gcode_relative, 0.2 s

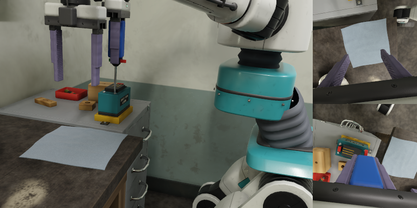R 437 100 203, 1 0 -100, -31 95 0, 42. L 425 302 178, 0 0 -100, -99 -17 0, 84. Base. Camera -1 836 329, 36 -89 -29, -92 -40 7

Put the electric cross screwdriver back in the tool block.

T1 G91 G1 X1.1 Y-1.1 Z11.5 A0.0 B0.1 C-0.3 S32.0
